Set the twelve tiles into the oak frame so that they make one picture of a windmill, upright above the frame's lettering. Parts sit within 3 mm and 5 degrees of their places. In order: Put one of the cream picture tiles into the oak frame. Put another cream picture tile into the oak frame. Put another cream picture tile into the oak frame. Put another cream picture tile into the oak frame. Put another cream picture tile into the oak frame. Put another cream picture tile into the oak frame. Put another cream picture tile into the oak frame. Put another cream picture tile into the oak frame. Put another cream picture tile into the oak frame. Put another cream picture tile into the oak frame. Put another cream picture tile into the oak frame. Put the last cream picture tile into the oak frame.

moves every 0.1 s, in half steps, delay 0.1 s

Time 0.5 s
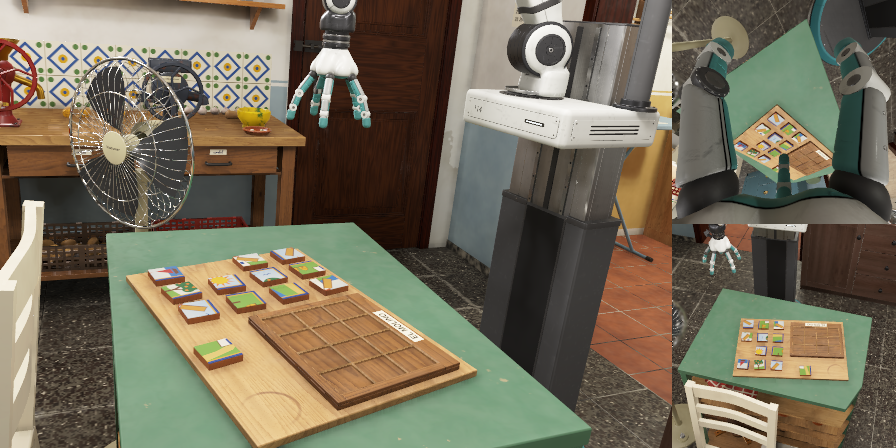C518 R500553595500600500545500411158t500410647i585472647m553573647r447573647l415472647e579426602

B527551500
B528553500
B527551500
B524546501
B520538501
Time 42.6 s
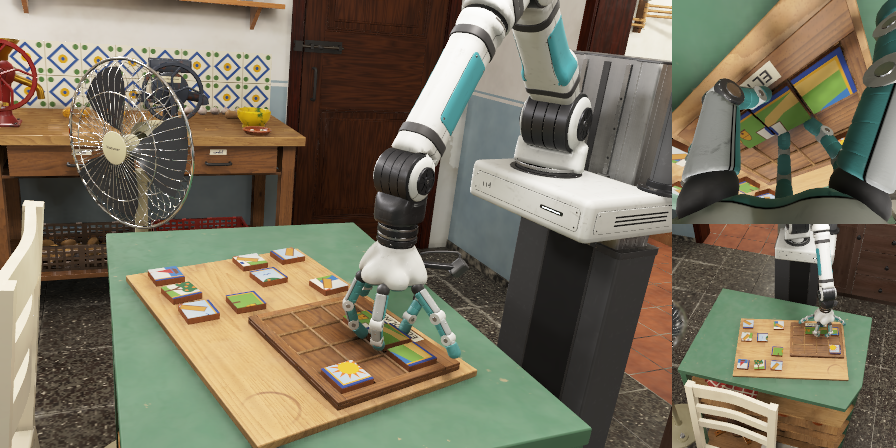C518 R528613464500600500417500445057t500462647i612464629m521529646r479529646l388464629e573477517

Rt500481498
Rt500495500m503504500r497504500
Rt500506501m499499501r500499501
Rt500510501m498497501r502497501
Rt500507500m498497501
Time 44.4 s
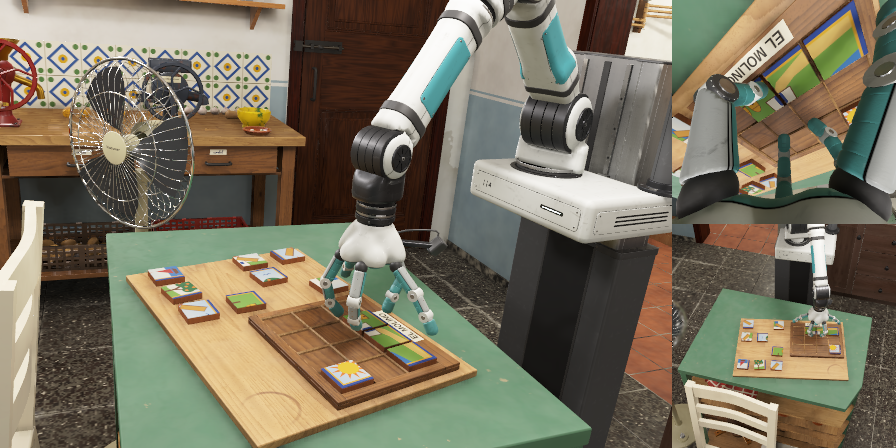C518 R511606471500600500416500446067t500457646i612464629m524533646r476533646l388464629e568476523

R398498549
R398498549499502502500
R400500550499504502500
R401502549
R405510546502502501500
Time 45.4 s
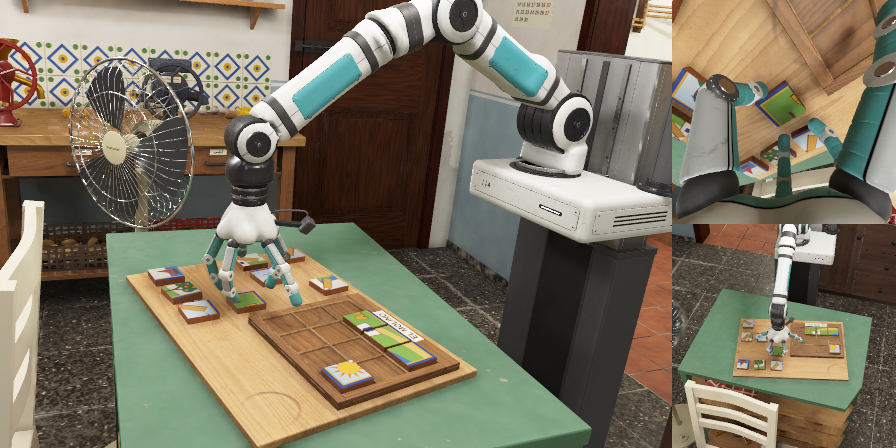C518 R469611491501600500414500449067t500457646i612464629m524533646r476533646l388464629e546495531

hold
hold
hold
hold
R502504501
R501510503
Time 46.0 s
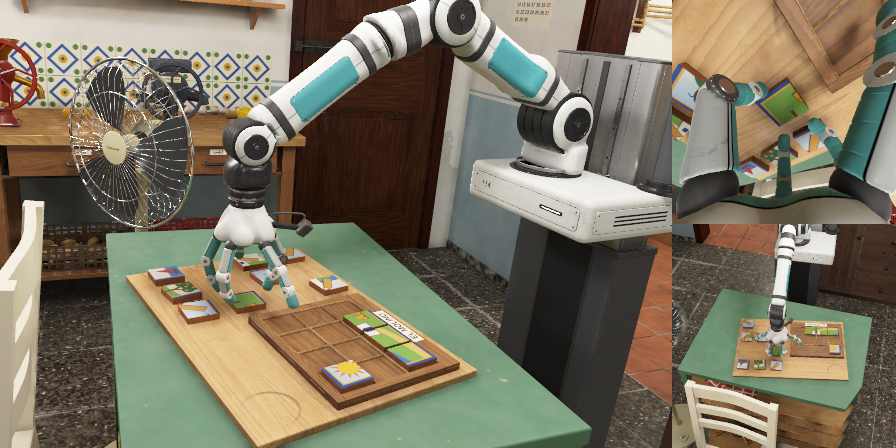C518 R468612491500600500414500449067t500457646i612464629m524533646r476533646l388464629e545495530

R501516503
R501518503
R502514501
R502506501
hold
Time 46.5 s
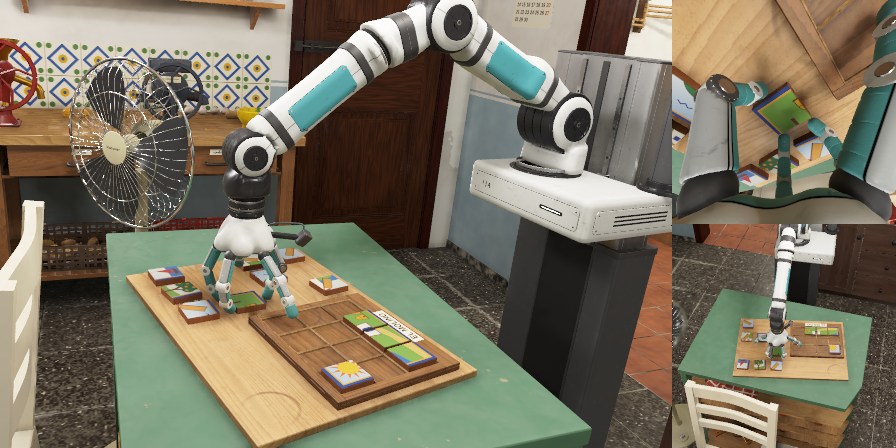C518 R468616491500600500414500449067t500457646i612464629m524533646r476533646l388464629e544497530

R501498503
hold
hold
Rt500508500m496495500r504495500
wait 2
Rt500504500m498497500r502497500
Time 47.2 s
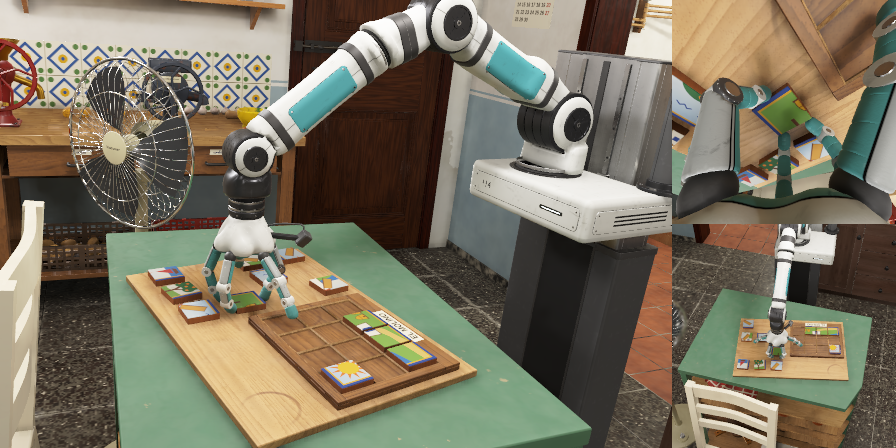C518 R468616491500600500414500449057t500463647i612464629m521530647r479530647l388464629e544497530

Rt500507500m497495500r502495500
Rt500509499m496493499r503493499
Rt500510498m495492499r504492499
Rt500511496m495491497r504490497
Rt500512494m495490496r505490496
Rt500513492r504490495
R501500503
hold
R501496503
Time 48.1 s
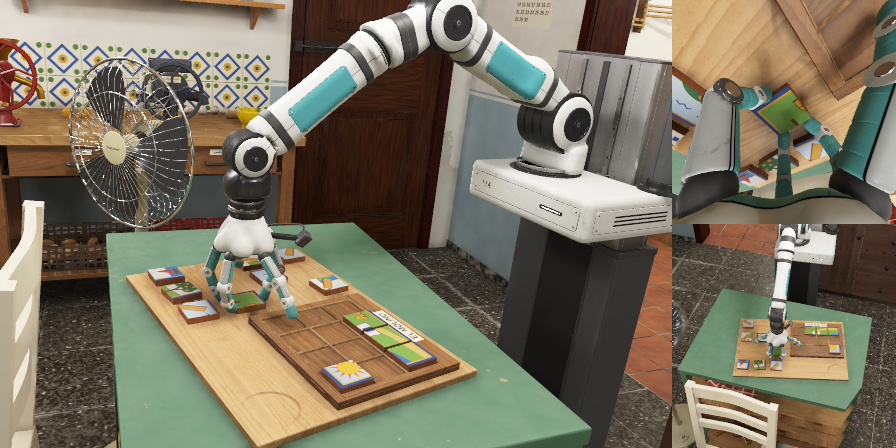C518 R468616491500600500414500449055t500464646i612464629m520529647r479529647l388464629e544497530

R501482503
R504466502
R515460501
R531462501
R560468498500498500500
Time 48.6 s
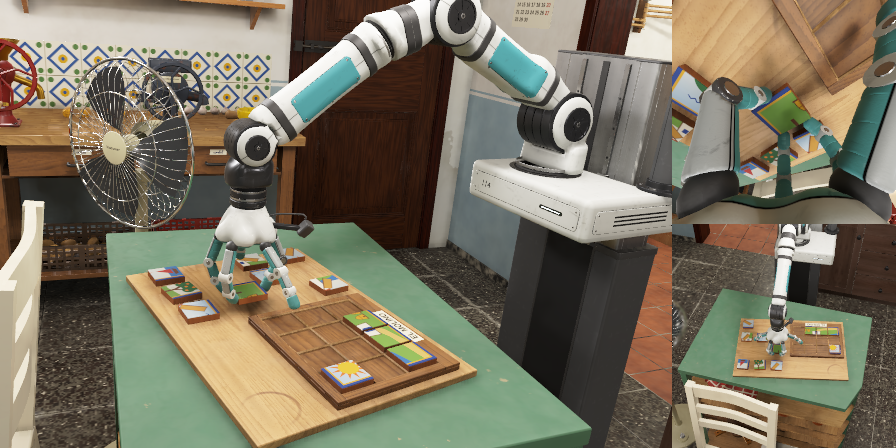C518 R470610491500600500414500449055t500464645i612464629m520529647r479529646l388464629e548491531

R589476496500496500500
R608486495500496500500
R617496495501496498500
R614506496501496498500
R602512496500496500500
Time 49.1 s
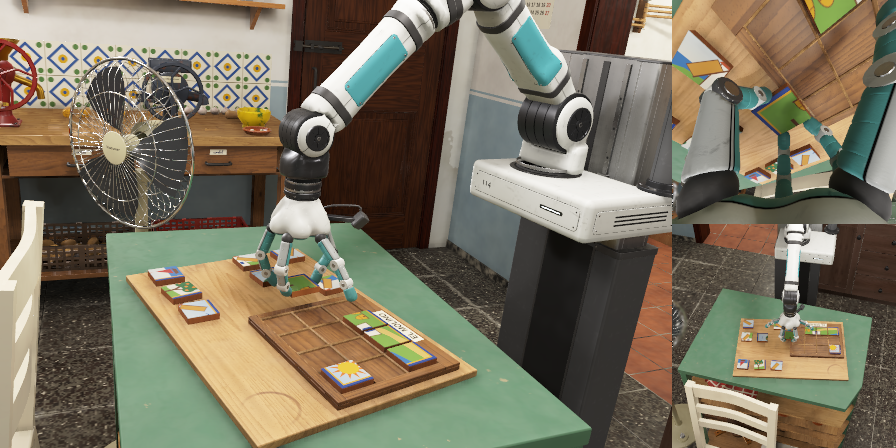C518 R500607489500600500416500445055t500464645i612464629m520529647r479529646l388464629e563475531

R572514498
R541512500
R518508501
R508502502
hold
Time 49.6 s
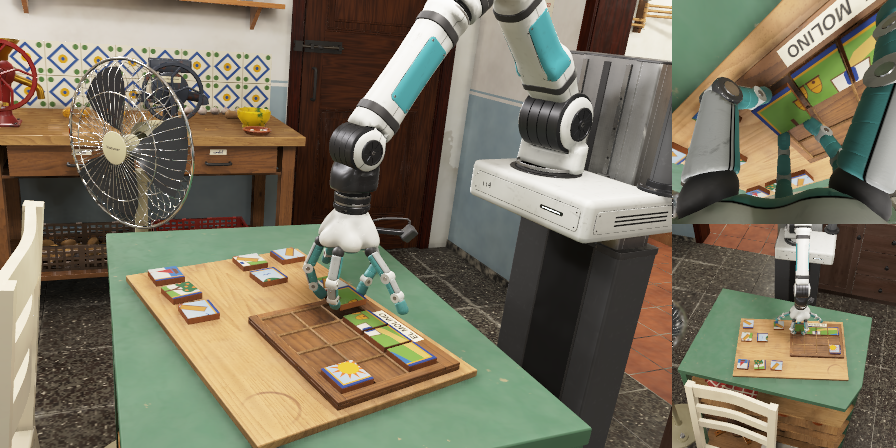C518 R511610488499600500417499445055t500464645i612464629m520529647r479528646l388464629e567473530

R501498503
hold
hold
R501502503500498500500
R501506503
R499510502
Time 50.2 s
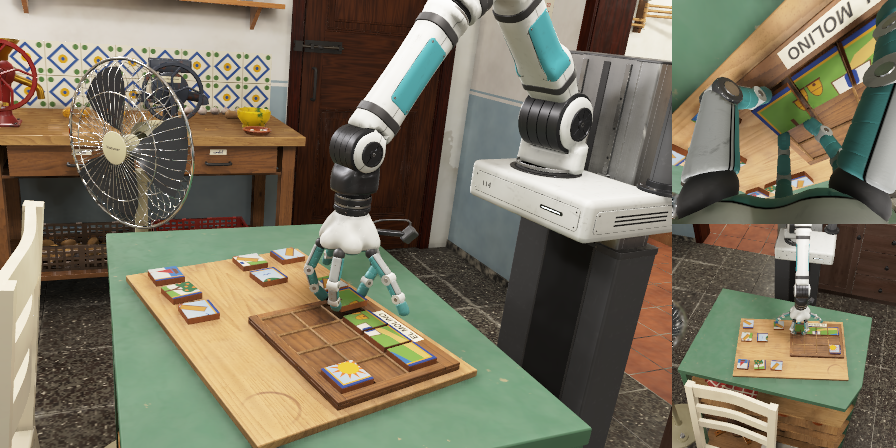C518 R511611489500600500417500444055t500464645i612464629m520529647r479528646l388464629e567473530

R499512502
R501510503
hold
R501500503
hold
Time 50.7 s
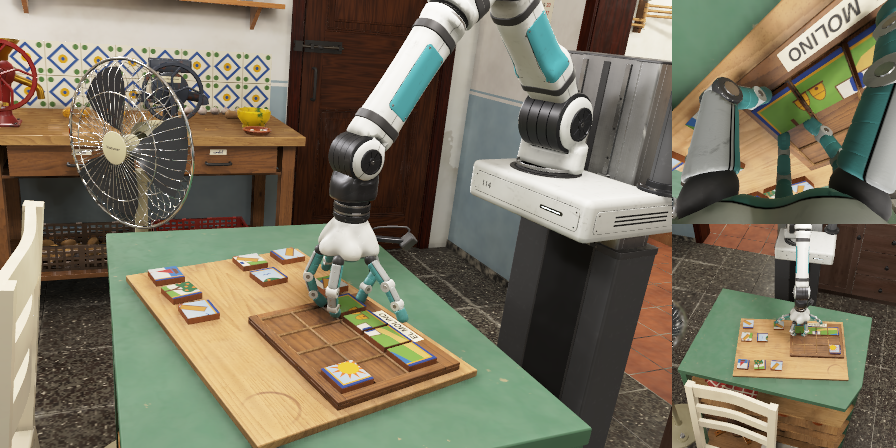C518 R511613488500600500417500444055t500464645i612464629m520529647r479528646l388464629e566474529

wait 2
Rt500493500m504506500r496506500
Rt500489500m507509500r494509500
Rt500487500m507509500r493509500
Rt500494500m503504500r497504500
Rt500502501m499498500r501499500
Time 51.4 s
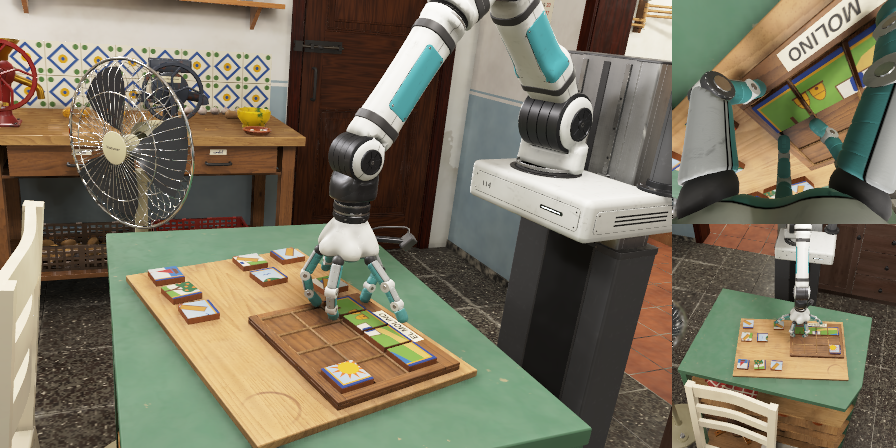C518 R511613488500600500417500444077t500452645i612464629m526537647r473537646l388464629e566474529

Rt500505501r503497500
Rr502497500
hold
Rt500501500r501499500
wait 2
R502484501
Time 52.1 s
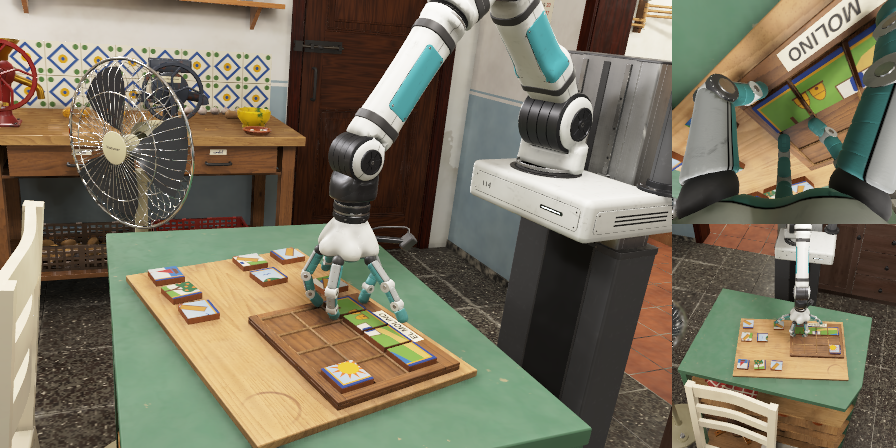C518 R511613488500600500417500444068t500457646i612464629m524534647r476533646l388464629e566474529

R501472503
R492470511
R480476524
R461482543
R442486562
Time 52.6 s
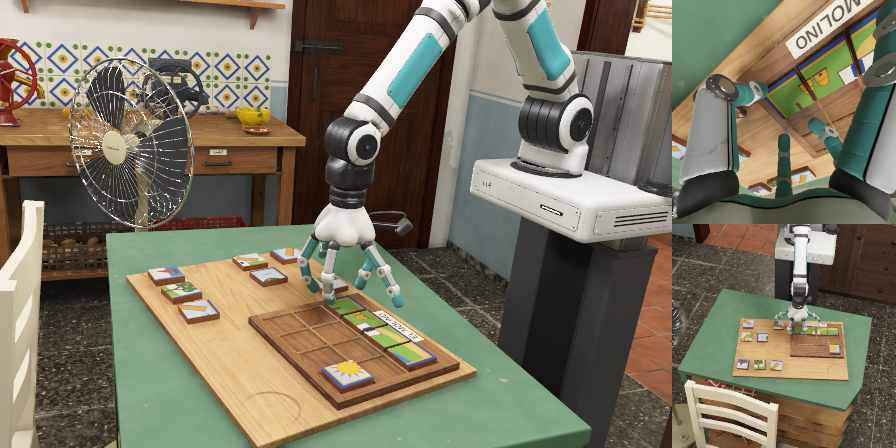C518 R504607495500600500417500444068t500457646i612464629m524534647r476533646l388464629e566472533

R427492576500502500500
R421496582
R420498584
R420500584500502500500
R420500584
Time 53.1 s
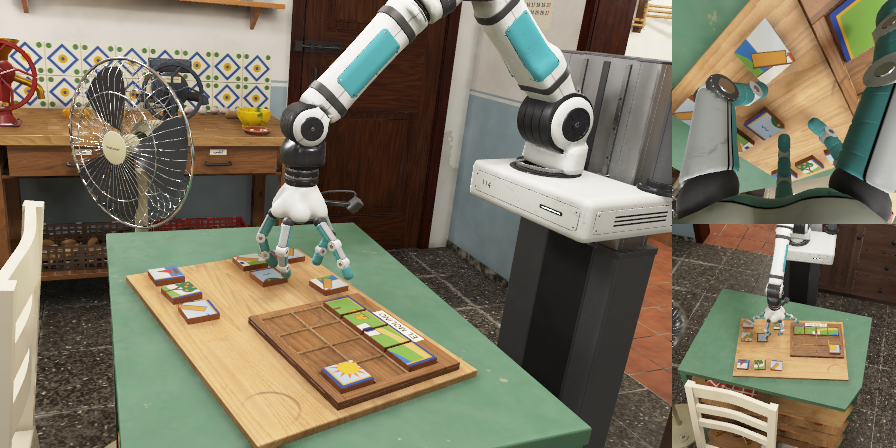C518 R485606515500600499416500445068t500457646i612464629m524534647r476533646l388464629e556476543

R421502582
R425510580
R434516571
R455518550
R476518528
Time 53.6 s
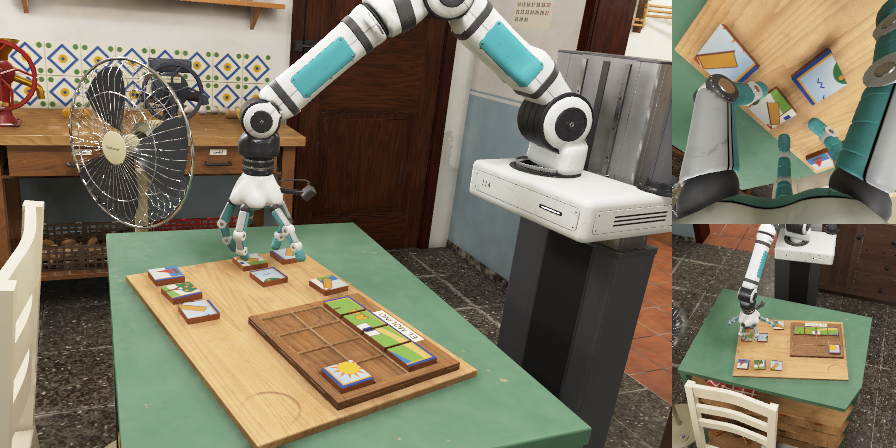C518 R465610535501600499416500445068t500457646i612464629m524534647r476533646l388464629e545485551

R491512513
R495504504
hold
hold
hold
R502498501500502500500
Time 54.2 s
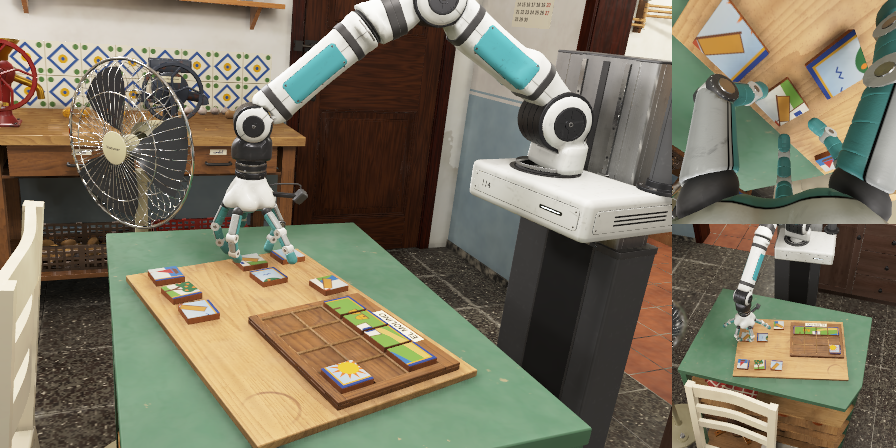C518 R464612536500600500416500445068t500457646i612464629m524534647r476533646l388464629e544487552

hold
R502504501
R504510502
R502516501
R502518501
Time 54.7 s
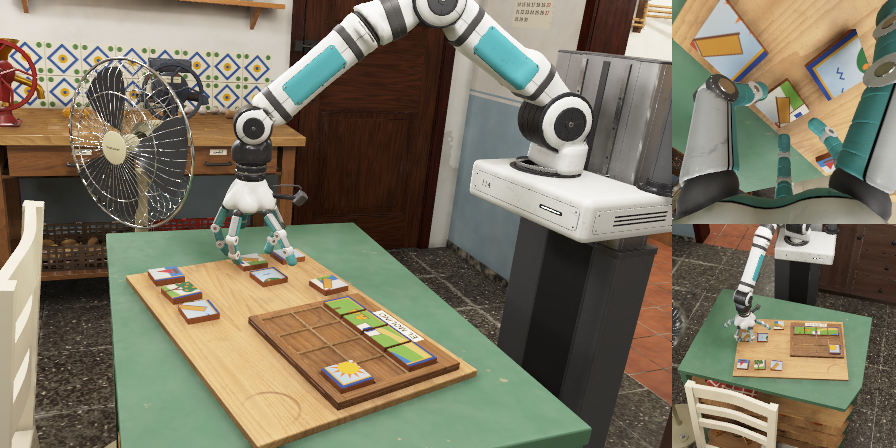C518 R464614536500600500416500446068t500457646i612464629m524534647r476533646l388464629e543488551

R502514501
R502506501
hold
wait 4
R503498499
hold
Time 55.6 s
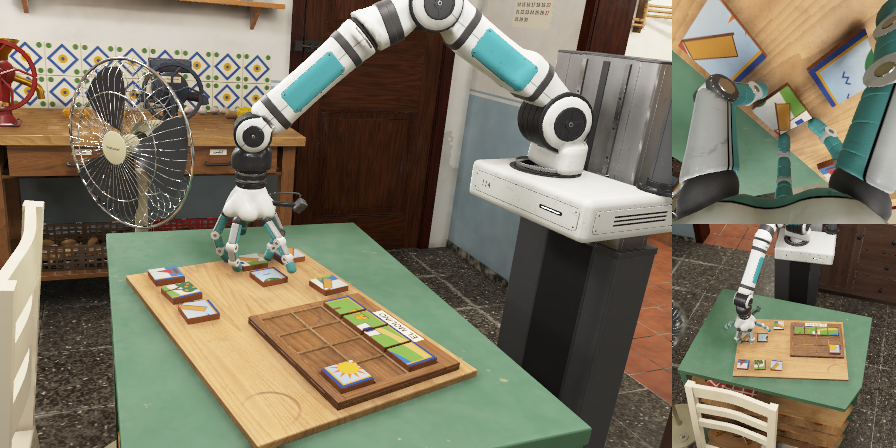C518 R464616536500600500416500446068t500457646i612464629m524534647r476533646l388464629e542490551

hold
hold
Rt500508500m496494499r503495500
hold
hold
Rt500505500m498497500r502497500
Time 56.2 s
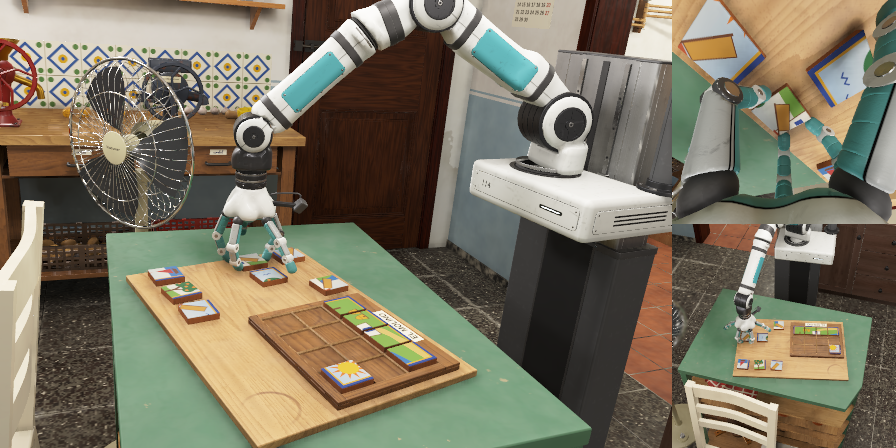C518 R464616536500600500416500446057t500464648i612464629m521530647r479530647l388464629e542490551

Rt500507500m497496500r503495500
Rt500509499m496494500r504493500
Rt500510498m495492499r505492499
Rt500511496m494491497r506490497
Rt500512495m494490496r506490496
Rt500514493r506490495
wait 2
R502482501
R503466499500498500500
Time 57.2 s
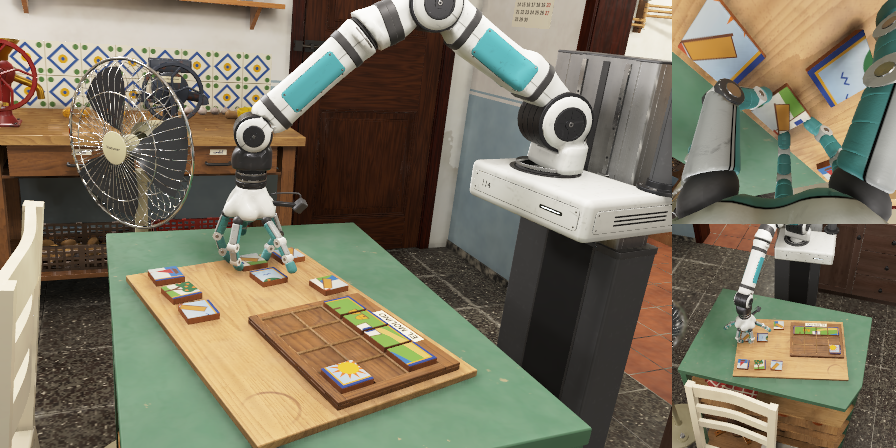C518 R464614536500600500416500446055t500464646i612464629m520529648r479529647l388464629e543489551

R507460490500492500500
R517462477500484500500
R532468454500468500500
R548474428500452500500
R559484412500442500500
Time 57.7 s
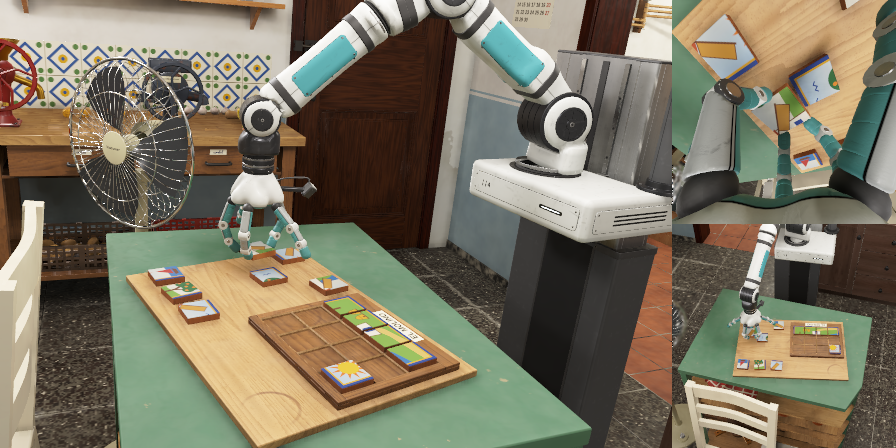C518 R472606523500600500436500423055t500464646i612464629m520529648r479529647l388464629e549482547

R565494405500436500500
R566498404500434500500
R564498403498434499500
R566498404498434499500
R566498404498434499500
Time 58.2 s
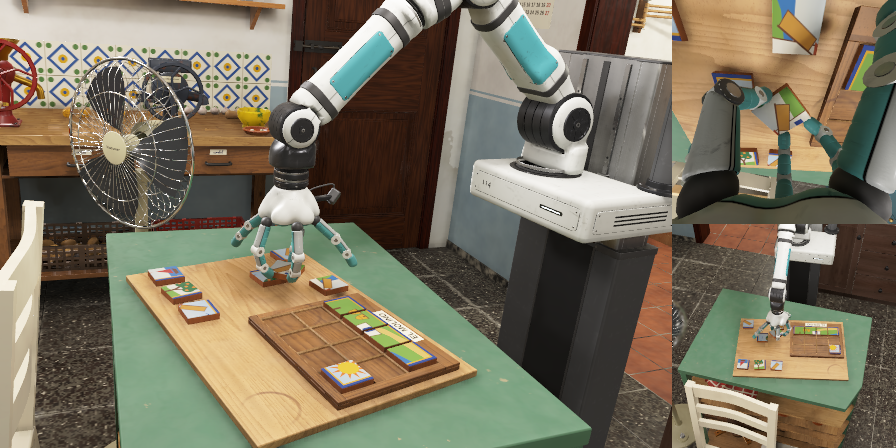C518 R489606498500600500488500401055t500464646i612464629m520529648r479529647l388464629e558478535

R566498404498434499500
R566502404500436500500
R561506408500440500500
R554510420498444499500
R538512446498460499500
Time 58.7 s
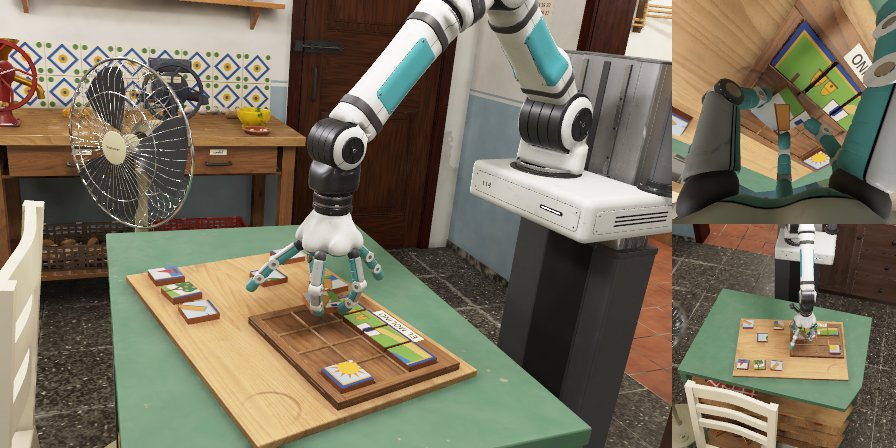C518 R507608471500600501550501413055t500464646i612464629m520529648r479529647l388464629e565479523

R522514471498478499500
R508508489
R504502497497498501500
hold
hold
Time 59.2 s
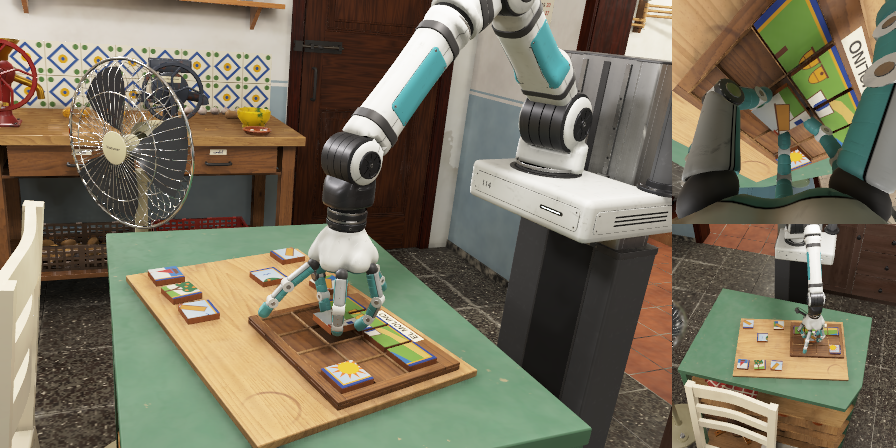C518 R509610468500600500555500417055t500464646i612464629m520529648r479529647l388464629e565480520

R499496502500500500500
hold
R501498503
R501502503
R501506503
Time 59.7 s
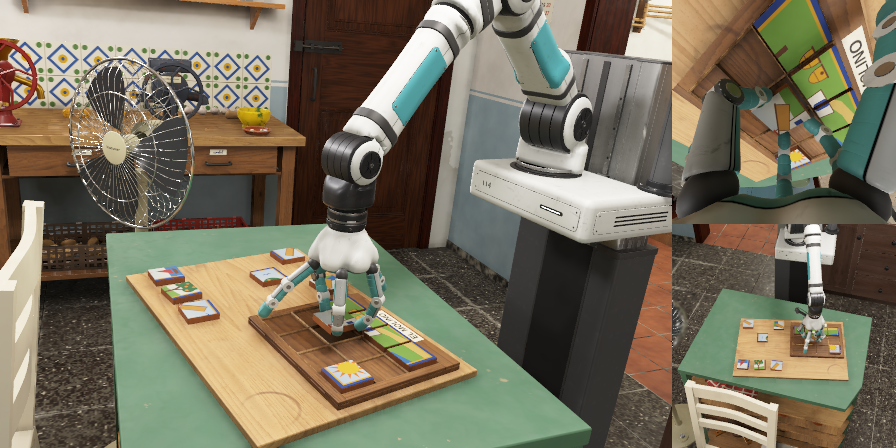C518 R509610468500600500555500417055t500464646i612464629m520529648r479529647l388464629e565480520

R501510503
R501514503
R501510503
R501504503
hold
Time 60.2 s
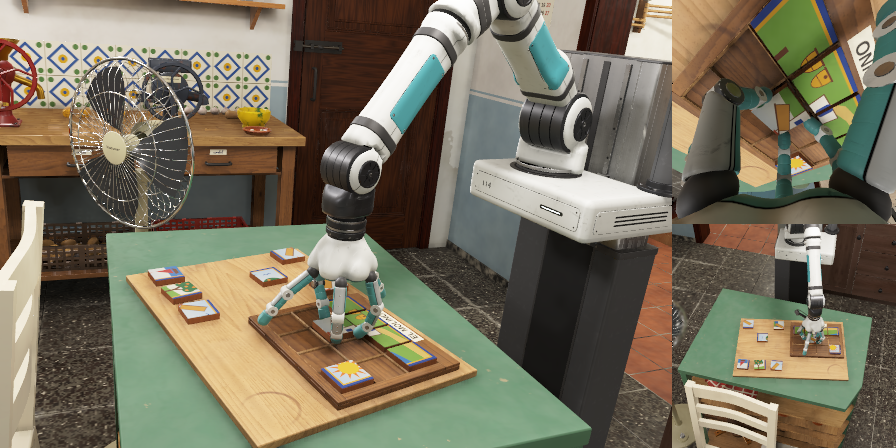C518 R509613468500600500555500417055t500464646i612464629m520529648r479529647l388464629e564482519

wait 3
Rt500492500m503504500r497504500
Rt500487500m505507500r495507500
Rt500483499m507510500r493510500
Rt500492500m504505500r496505500
Rt500503500m500499499r500499500
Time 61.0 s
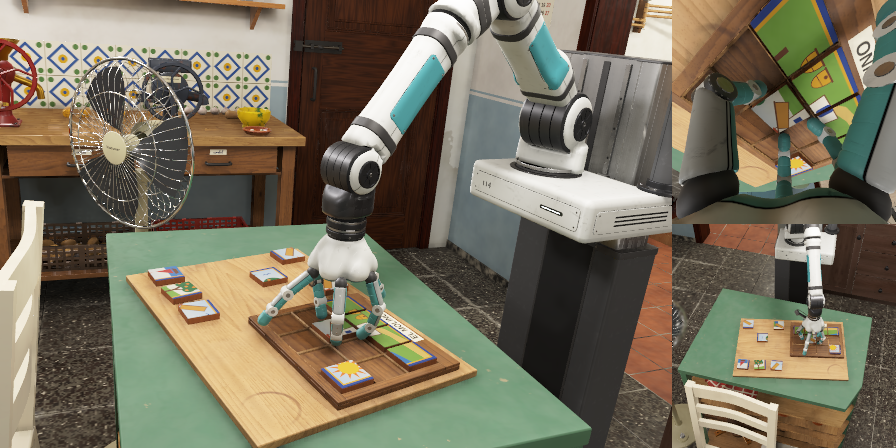C518 R509613468500600500555500417078t500449646i612464629m525537647r474537647l388464629e564482519

Rt500508501m498495499r502496500
hold
Rm499498500
hold
hold
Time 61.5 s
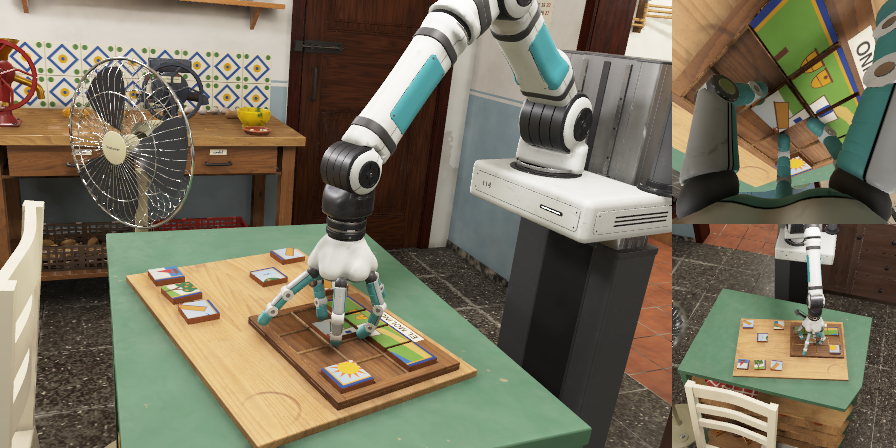C518 R509613468500600500555500417067t500457647i612464629m524532647r476533647l388464629e564482519

R502484501
R501472503
R491470509
R477476517
R452482531
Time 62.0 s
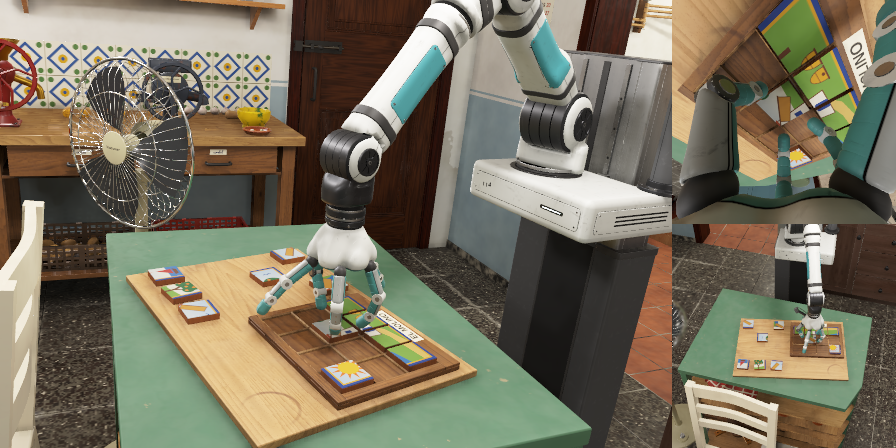C518 R505607470500600500555500417067t500457647i612464629m524533647r476533647l388464629e565480521

R429486543499500502500
R413492551
R406496556499502502500
R403498557498502504500
R403498557
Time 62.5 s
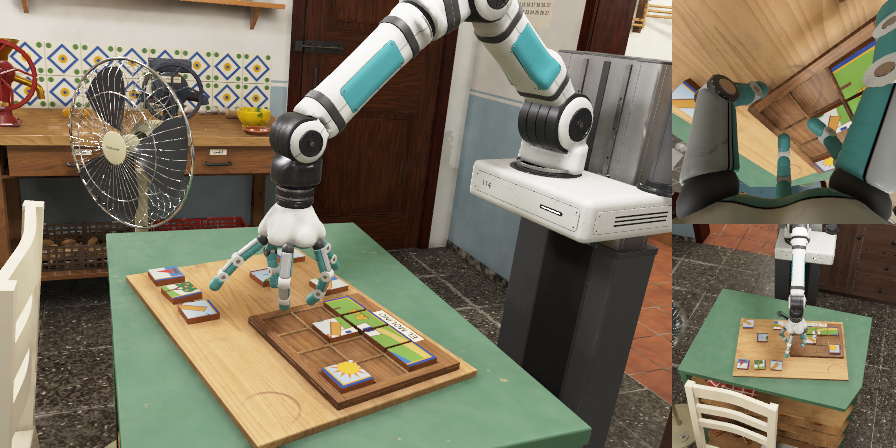C518 R482606482498600499555500416067t500457647i612464629m524533647r476533647l388464629e554485528

R402498559
R402498559498502504500
R403500557
R403498557498502504500
R403500557
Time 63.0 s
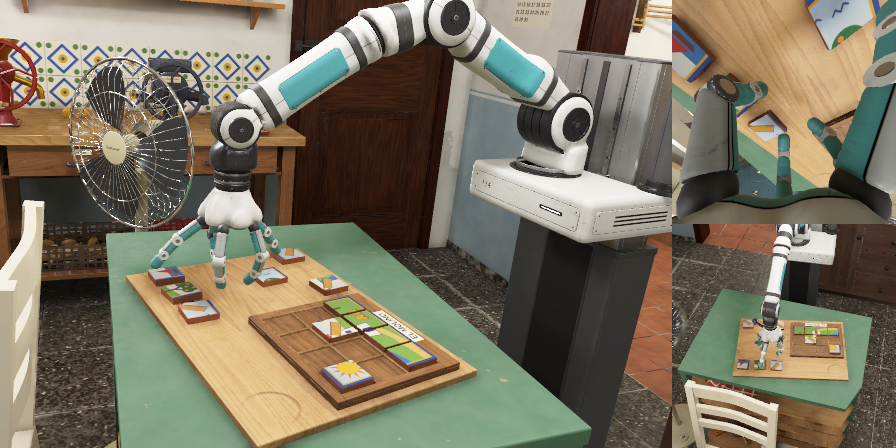C518 R452606499497600497553499415067t500457647i612464629m524533647r476533647l388464629e541499535

R406502556498500504500
R415510552
R423514545500502504500
R443516533
R466516520
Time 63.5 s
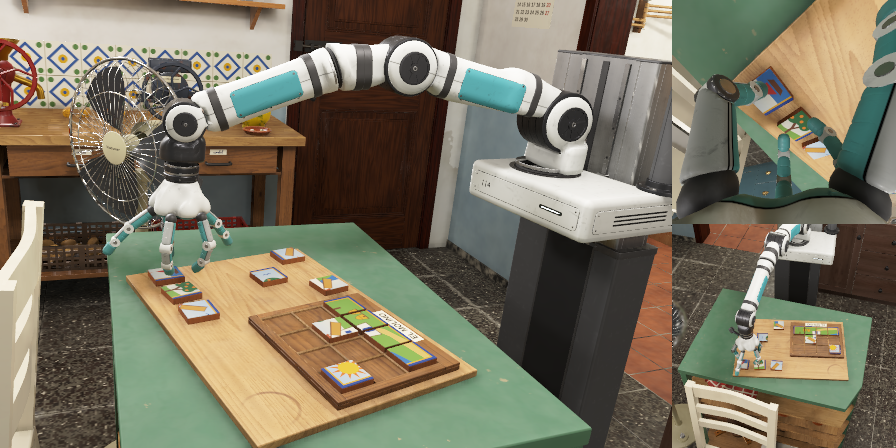C518 R432609510495600497553500415067t500457647i612464629m524533647r476533647l388464629e531522540

R484512512499500502500
R494506506
R499500502
hold
hold
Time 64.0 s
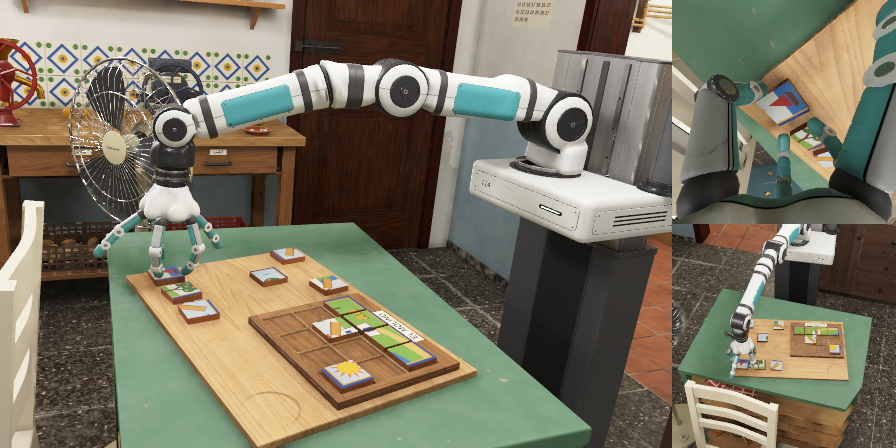C518 R430612512495600497553500415067t500457647i612464629m524533647r476533647l388464629e529528541

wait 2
R502504501
R502510501
R504516502
R504518502
R504514502
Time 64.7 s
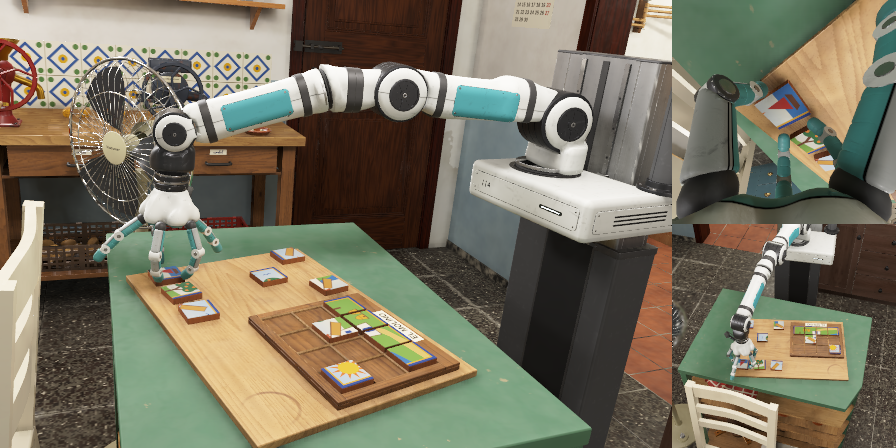C518 R430615512495600497553500415067t500457647i612464629m524533647r476533647l388464629e529530541

R502506501
hold
R504500502m500501500
hold
Rm500502500
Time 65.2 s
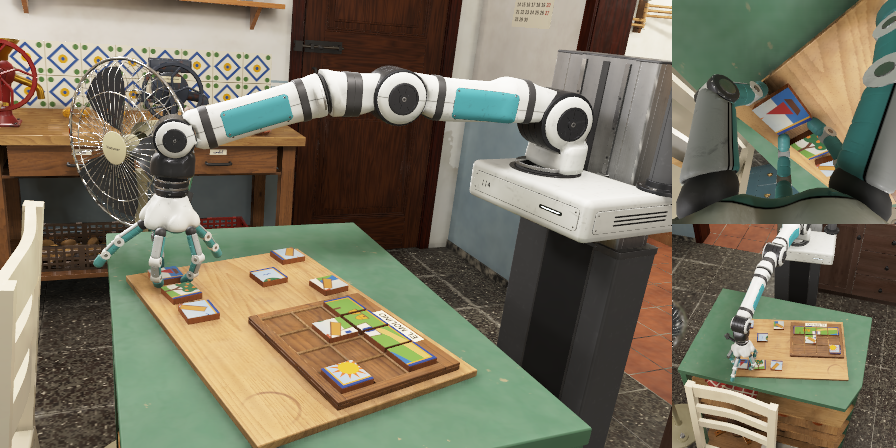C518 R430616512495600496553500415067t500457647i612464629m524533646r476533647l388464629e529531541

hold
Rm501503500
Rt500509500m496495500r504495500
Rm494491500
Rt500507500m495492501
Rt500504499m495492501r502497499
Rt500507498m495491499r503495498
Rt500509497m494490498r504494498
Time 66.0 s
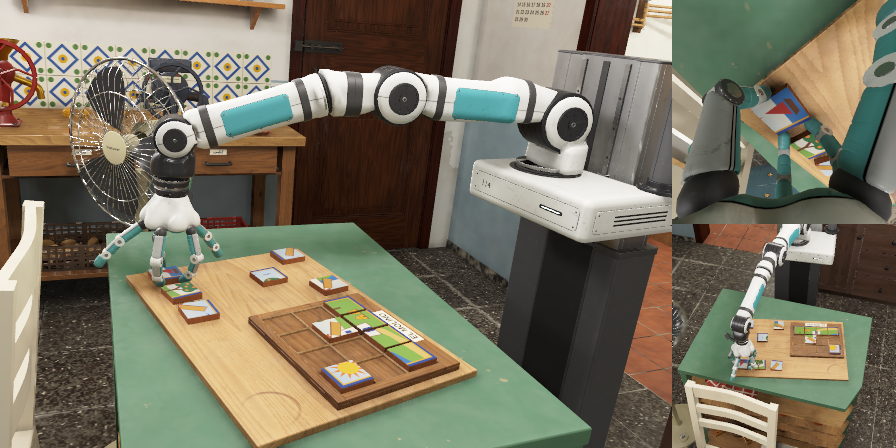C518 R430616512495600496553500415057t500462648i612464629m521529648r479529647l388464629e529531541

Rt500512496m495490496r504494498
Rt500514495m496492496r504493497
Rt500516494m498495496r504493497
hold
hold
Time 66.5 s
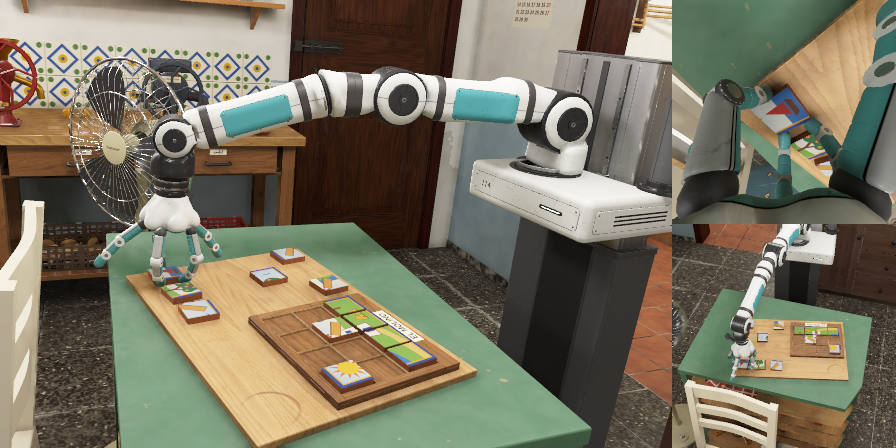C518 R430616512495600496553500415055t500465647i612464629m521530647r480530647l388464629e529532541

hold
Rt500501500m499497500r499497500
R502490501m499495500r499495500
R502474501t500502500m498493500r498493500
R508462498t500505499m498492500r499492499
R519458490t500508498m498492499r501492498
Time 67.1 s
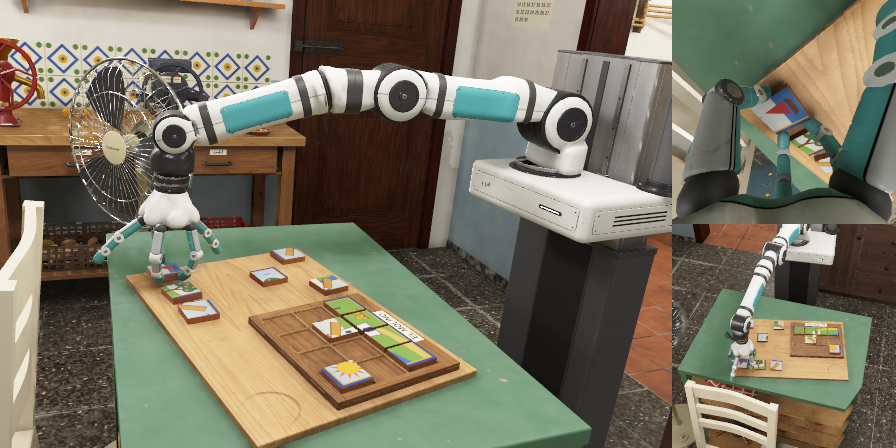C518 R431611511495600496553500415056t500462648i612464629m520528648r478527647l388464629e529527541

R539462474501500498500t500512496m498492498r503493498
R565470456
R583480443
R598488433501498498500t500504498m501500498r502501499
R605496427t500507497m502501497r502502498
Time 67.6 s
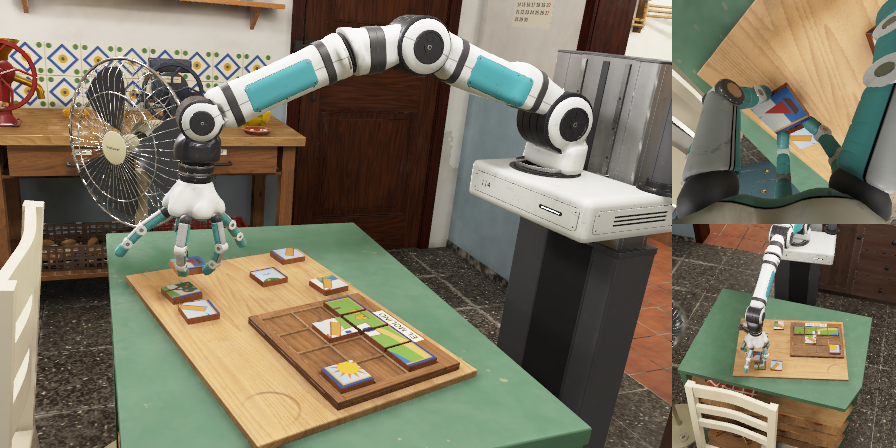C518 R451606496496600497553500415057t500463647i612464629m521529647r479529647l388464629e539504535

R606498426t500509497m503502498r503501498
R605498427502498496500t500511496m501499497r502499497
R605496427t500511497m499496498r502495498
R605498427m497492498r500490498
R605498427501500498500
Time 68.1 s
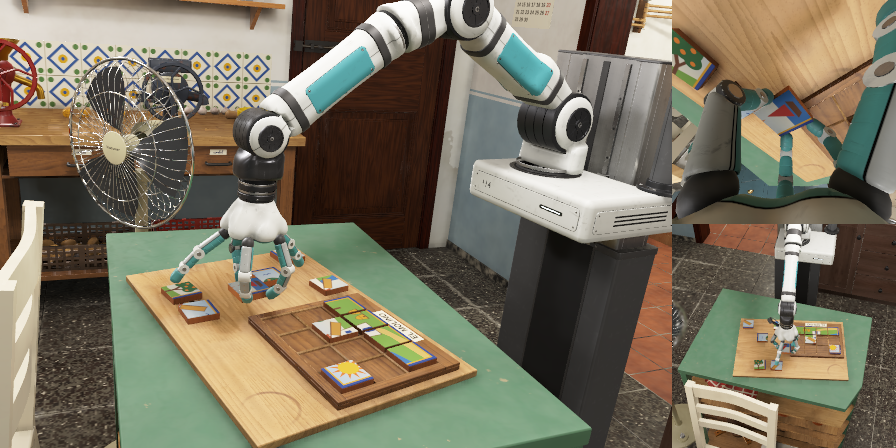C518 R478606477497600498554500416057t500467646i612464629m522532645r481532646l388464629e553489525

R604498426502500496500
R604496426t500499500m498496501r500496501
R605498427499498497500m498493502r500493501
R604498429499498497500m497492502r500491501
R602502430t500503499m497490501r501490500
